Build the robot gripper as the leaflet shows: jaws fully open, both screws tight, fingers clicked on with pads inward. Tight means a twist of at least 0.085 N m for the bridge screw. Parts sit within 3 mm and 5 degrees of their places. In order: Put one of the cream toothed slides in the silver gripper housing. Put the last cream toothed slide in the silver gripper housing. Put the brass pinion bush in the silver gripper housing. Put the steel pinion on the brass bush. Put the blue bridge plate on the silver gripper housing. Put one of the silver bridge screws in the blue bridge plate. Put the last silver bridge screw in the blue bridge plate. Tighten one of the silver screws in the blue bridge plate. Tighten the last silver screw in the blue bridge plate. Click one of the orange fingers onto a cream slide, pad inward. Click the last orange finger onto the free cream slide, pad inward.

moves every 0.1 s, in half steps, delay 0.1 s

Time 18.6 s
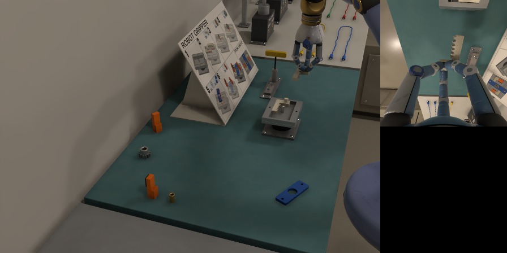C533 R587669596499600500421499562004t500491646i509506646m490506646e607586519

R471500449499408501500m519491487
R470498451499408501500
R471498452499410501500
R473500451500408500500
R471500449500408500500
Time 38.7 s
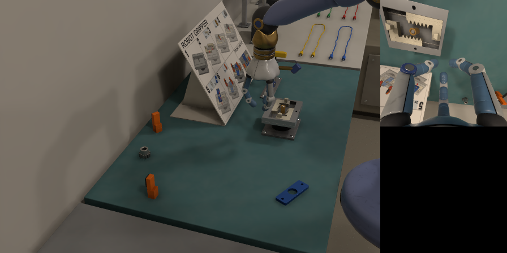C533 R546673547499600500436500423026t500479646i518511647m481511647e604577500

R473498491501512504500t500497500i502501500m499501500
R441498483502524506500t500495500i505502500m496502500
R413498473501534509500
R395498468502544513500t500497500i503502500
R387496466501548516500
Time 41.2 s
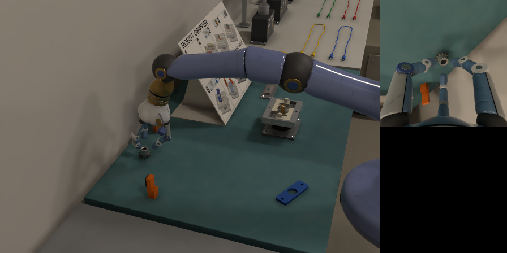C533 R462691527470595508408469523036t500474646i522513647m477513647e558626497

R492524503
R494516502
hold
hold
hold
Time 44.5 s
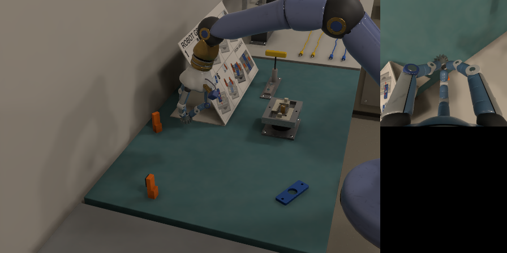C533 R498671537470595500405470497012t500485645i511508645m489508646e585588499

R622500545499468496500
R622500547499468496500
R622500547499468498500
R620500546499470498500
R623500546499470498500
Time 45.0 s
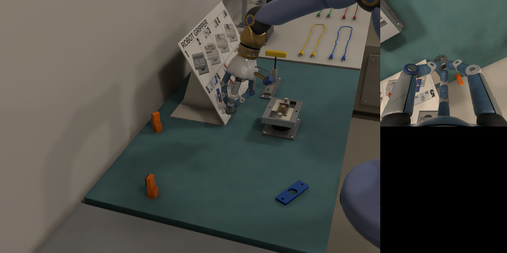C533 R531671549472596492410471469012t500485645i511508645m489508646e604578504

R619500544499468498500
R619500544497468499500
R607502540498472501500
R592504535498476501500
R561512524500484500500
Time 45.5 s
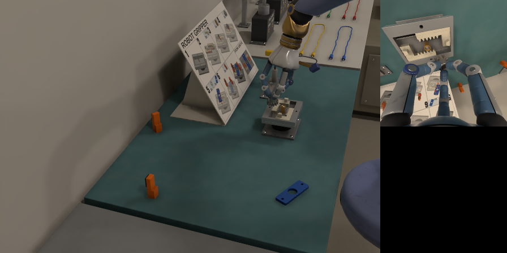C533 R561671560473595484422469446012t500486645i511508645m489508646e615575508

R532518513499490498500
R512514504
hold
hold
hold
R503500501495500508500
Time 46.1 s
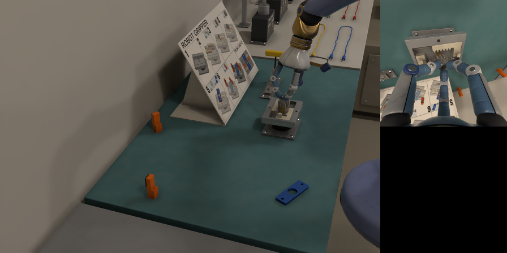C533 R565674561474595483424469443012t500486645i511508645m488508646e616576510

R504500502491500515500
R504500502489500517500
R504500502489500517500
R503500501
R503500501498500504500
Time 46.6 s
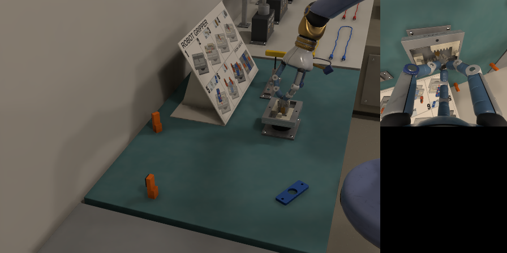C533 R566674562463590475429456446012t500485645i511508645m488508646e618577513

hold
hold
hold
R500500500497500499500
hold
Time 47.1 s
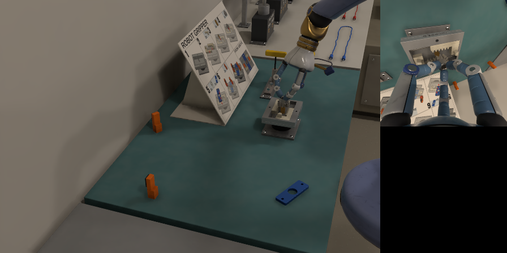C533 R566674561462589474429454446012t500486645i511508645m488508646e618577514

R500504500498500501500
R500506500
R500506500
R500506500
R500508500
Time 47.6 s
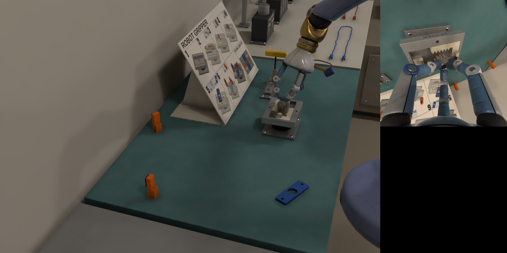C533 R566676562462589473429454447012t500486645i511508645m488508646e617578515

R500510500
R500510500
R499510498
R499510498e491504501
R500510500
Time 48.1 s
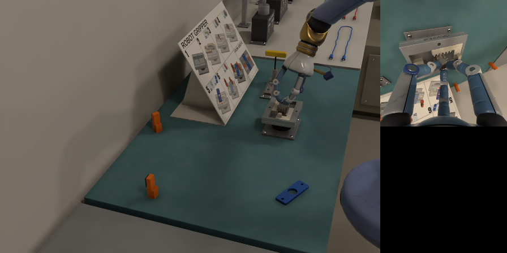C533 R566679561462589473429453447012t500486645i511508645m488508646e616578516

R502512499
R502512499
R500508500
R500504500
R500500500
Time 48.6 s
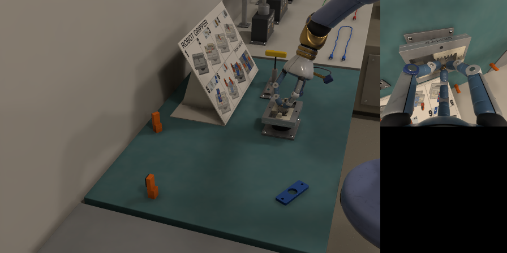C533 R566681561462589473429453447012t500486645i511508645m488508646e615579517

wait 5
Rt500509496
R499498498t500505498i492494495m508494495
Rt500496501i502500499m498500499
Rt500490502i509505501m491504501
Rt500490502i511506501m489505501
Rt500492501
Rt500493501i504502501m496502500
Rt500493501
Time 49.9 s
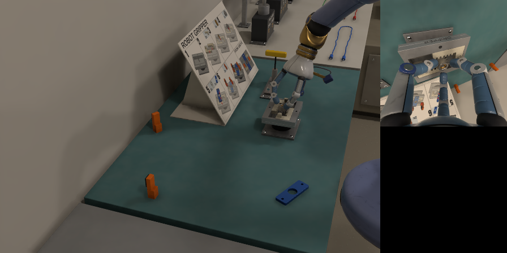C533 R566681561462589474429454447031t500478645i521513646m478512647e615579517

hold
Rt500494502
R501498502
R506482506t500502501
R514468510502500496500t500503500
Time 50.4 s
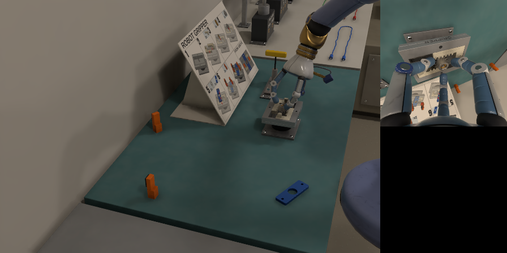C533 R566679562462589474429454447036t500472647i522513647m478512646e616579516

R517460511515500479500
R514458510525500462500
R506472506521500470500
hold
hold
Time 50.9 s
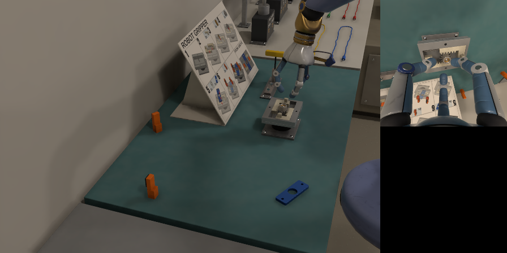C533 R570672564480597486422476442034t500474647i522513647m478512646e616575508

hold
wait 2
Rt500498501i503501501m498502502
Rt500484504i514508504m486508505
Rt500466505i532518505m468518505
Rt500455501i542524500m458524500
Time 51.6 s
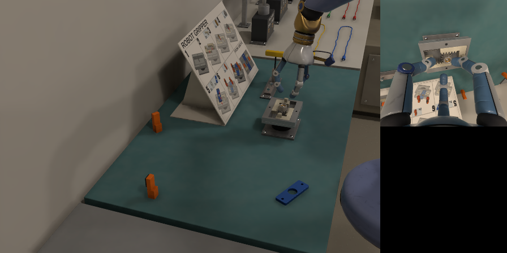C533 R570672564481597486422476442051t500466650i529516649m471517650e616575508

Rt500461496i537521495m463521495
Rt500474494i522513494
Rt500487496
hold
hold
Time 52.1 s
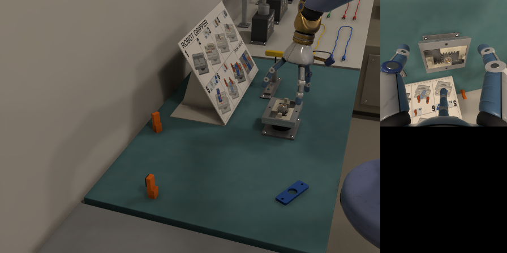C533 R570672564481597486422476442142t500418647i570540647m430540647e616575508

Rt500501500
R500500488500498500500t500511500i495497500m505497500
R498502468502498499500t500513500i490494500m510494500
R498502446505498497500t500511500i490494500m511494500
R497504430504496495500t500508500i490495500m510494500
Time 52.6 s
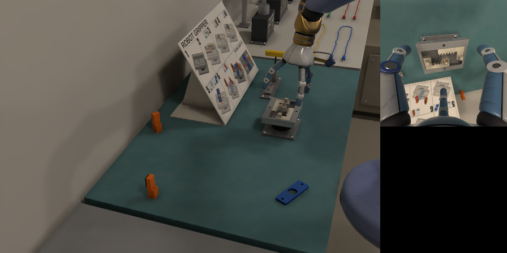C533 R570672559481597487422477441129t500428647i563536647m436536647e618573504

R497504418503496493500t500506500i490494500m510494500
R495506412505496492500t500505500i490494500m510494500
R495506408506496494500t500505500i490494500m510494500
R494506403506496494500t500506500i490494500m510494500
R496506402505496492500t500508500i490494500m510494500
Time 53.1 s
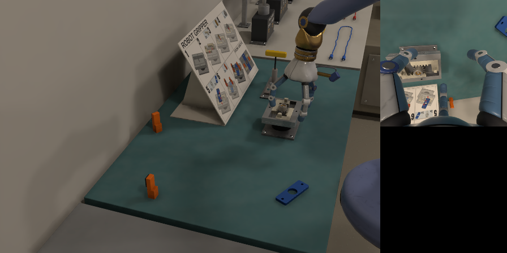C533 R569674536487599492423485437101t500437647i549528647m451528647e626569490

R496506402503496493500t500508500i490494499m511494499
R494506403503496493500t500509499i490494494m511494494
R494506403503496493500t500509499i490494490m511494490
R494510406503494493500t500509500i489494488m510494488
R495514405505494492500t500510496i496498494m504498494
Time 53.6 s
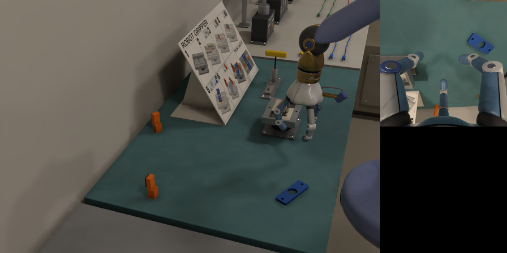C533 R567676509494600497425493434066t500451646i533519640m468518639e632568482

R495524412503496493500t500512492i496498495m503498495
R496536424501498494500t500512489
R496548443499498496500t500510493m502499498
R498558461501498497500t500505500i495497497m506497497
R499556477t500499500i500500499m500501500
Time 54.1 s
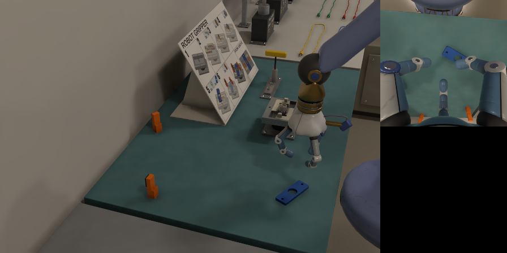C533 R567686489500600500427500432047t500468636i527516633m473515633e625569483

R501548490t500500496m499501500
R501532497t500501497i498499499m502499499
R500514500t500501497i501501501m499501501
hold
Ri502501501
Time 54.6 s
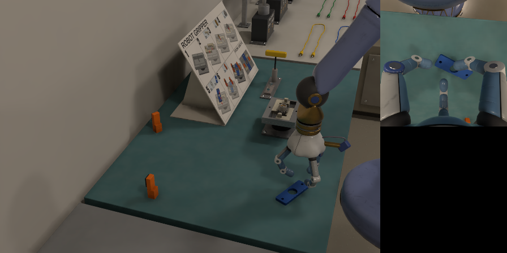C533 R567695487500600500427500432044t500468634i525515632m475515632e619570484

Rt500500499
R499506503
R498518504
R498526504499500498500
R499530503
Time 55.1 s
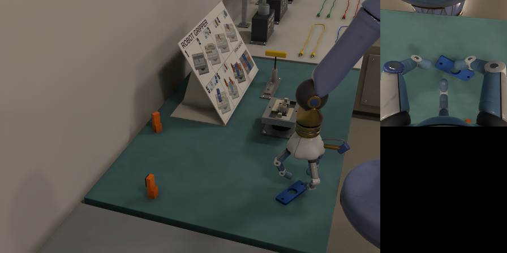C533 R566699488500600500427500432046t500468632i527516632m473516633e615571486

R501526502
R500520500
R500514500
R500510500
hold
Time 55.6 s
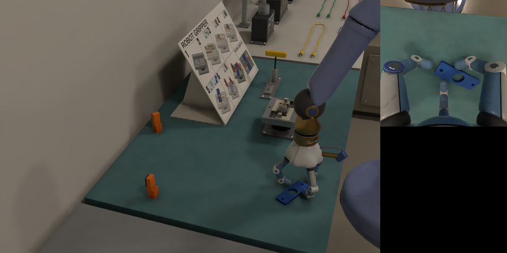C533 R566704488500600500427500432046t500468632i527516632m474516633e610573487

Rm499500500
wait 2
Rt500505500i495497500m504497500
Rt500510500i491495500m509494500
Rt500510500i490494500m510494500
Rt500505500i501500500m500500501
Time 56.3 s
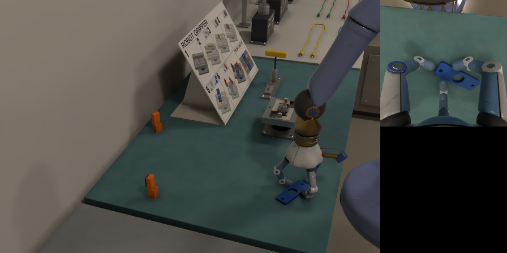C533 R566704488500600500427500432034t500477632i523512633m477512633e610573487

Rt500499500
Rt500500499i494498497m506498497
Rt500504497i489495495m510495495
R500502500t500507496i486493493m513493493
hold
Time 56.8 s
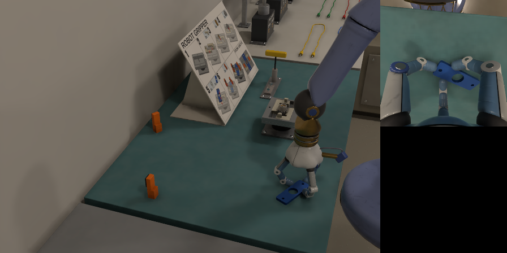C533 R566704488500600500427500432032t500478631i522511632m478511632e609573487

Rt500505497m512495494
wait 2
R500482500
R500458500
R501432502
R500414507500502500500
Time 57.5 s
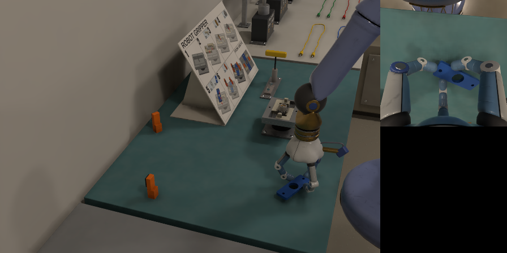C533 R566696488500600500427500432032t500478631i522511632m478511632e618570485

R502410529500512500500
R504416554500526500500
R507446584499538498500
R509476606501546497500
R510492615502552499500
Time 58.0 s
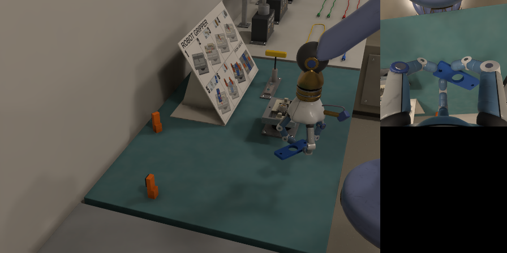C533 R568678505500600499412499453032t500478631i522511632m478511632e630568483

R512498617502552499500
R512500617500552500500
R512502617500552500500
R513500616503552501500
R513500616503552501500
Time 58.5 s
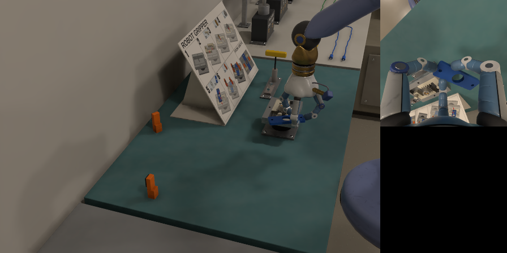C533 R571678536499600498400499500032t500478631i522511632m478511632e622570492

R512504609502550499500
R510506596502544499500
R506512568503530501500
R503518538503516501500
R504514517503508501500t500504499i487496494m513496494
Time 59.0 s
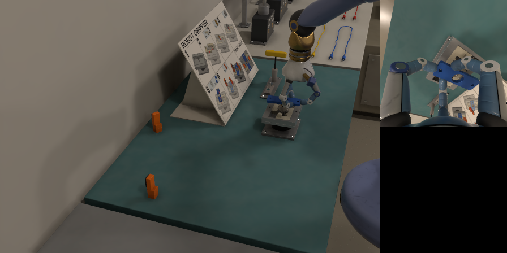C533 R573680557499600499405499533032t500478631i522511632m478511632e614574503

R502506506
hold
hold
hold
R499504498502500499500
R499508498
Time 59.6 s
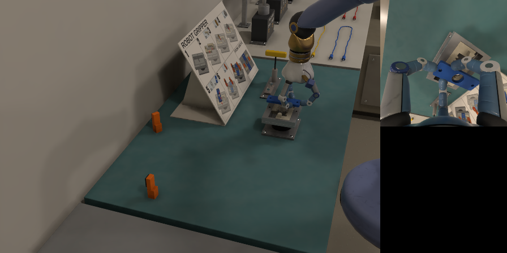C533 R573681558499600500406499534032t500478632i522511632m478511632e614574504

R499508498502502499500
R500508500
R500508500
R500508500
R500508500
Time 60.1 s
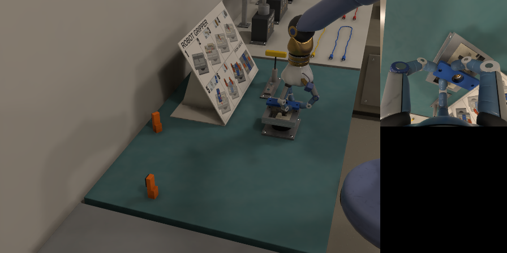C533 R573684558499600501406499535032t500478632i522511632m478511632e613575504

R500510500
R500510500
R502510499
R502508499
R500506500
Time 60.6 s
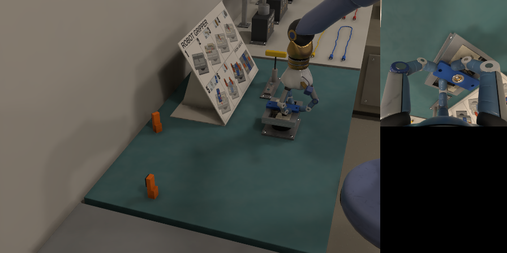C533 R573687558499600501406499535032t500478632i522511632m478511632e612575505

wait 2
Rt500503498i490497495m510497495
Rt500501500i496499499m504499499
Rt500499500i501500500m499500500
Rt500499500i501501500m499501500
Rt500498500i501501500m499501500
Rt500497500i502501500m498501500
Ri502501500m498501500
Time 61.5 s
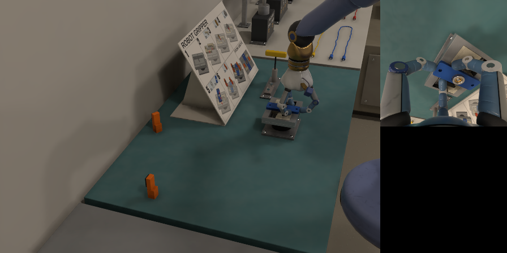C533 R573687558499600501406499535036t500476632i524512632m476512632e612575505

Rm498502500
Ri502502501
Rm499502500
R498494501
R499476503m499502500
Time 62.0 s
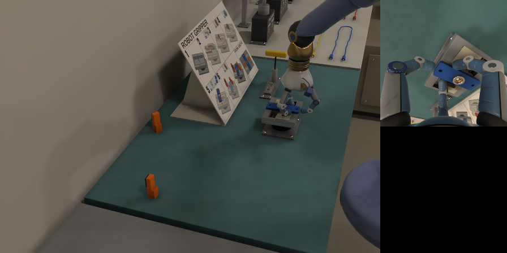C533 R573687558499600501406499535039t500474632i526513632m475512632e612575505

R498462511499498498500
R492462546499494498500t500499500i499500500m501500500
R484472585500490500500
R477486608500486500500t500498501i498500500
R476496616500484500500m500500501
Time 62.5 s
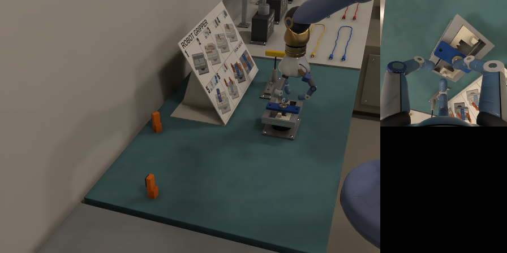C533 R570678571500600500404500529040t500473632i526513632m475514632e609579513

R476502621500484500500i499501500m500501501
R478504620500486500500
R476506621502486499500
R477512615503486501500
R482536593501488502500
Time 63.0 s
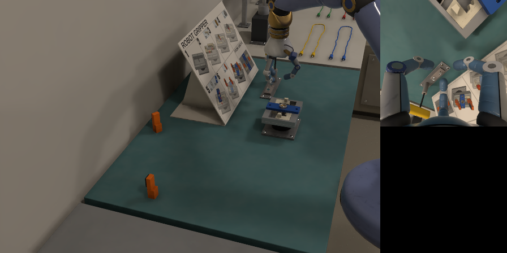C533 R564679603501600499401501515041t500472633i524514632m475514633e600600536

R487560568501490502500
R491564537
R496554512
R500530500
hold
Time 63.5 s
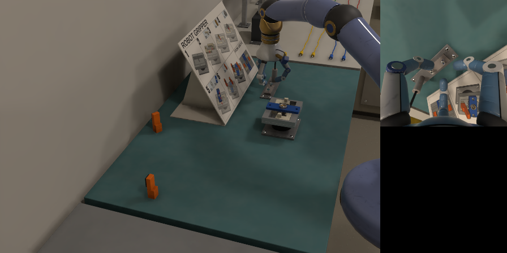C533 R562692615500600499400501510041t500472633i524514632m475514633e598614545

hold
hold
R501516502503500501500t500506500i495497500m505497500
R502532503t500511500i491494500m510494500
R501532502t500502499i498499499m502499499
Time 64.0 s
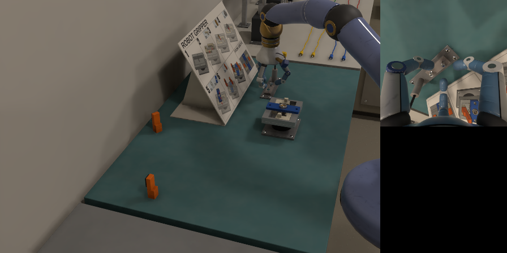C533 R562695616500600500400500510036t500474633i522513633m477513633e598614545

R500526500t500503498i495497497m505497497
R500514500t500501500i497498500m503498500
Rt500502501i497498501
Rt500503501i498499502m503498501
Rt500500499i499500500m501500500
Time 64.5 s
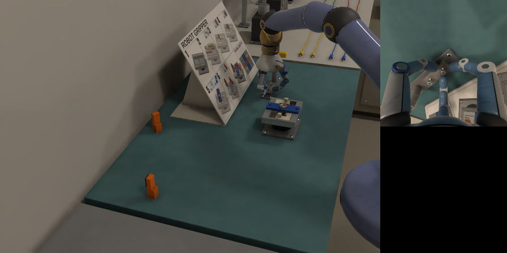C533 R562700616500600500400500510022t500480633i516509632m484509633e597615546

Rt500504498i495497497m505497497
Rt500502500i498499500m502499500
Rt500504501i497498501m504498501
Rt500503501i498498501m503498501
Rt500504501i496498501m504498501
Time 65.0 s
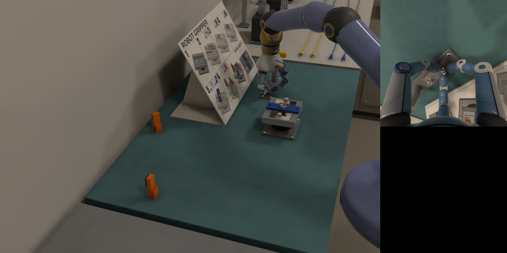C533 R562700616500600500400500510013t500484632i513507633m488507633e597615546

Rt500504500i496498500m504497500
Rt500505500i496498500m504497500
Rt500505500i495497500m505497500
Rt500501499i497498498m503499498
Rt500503497i494497495m506497495
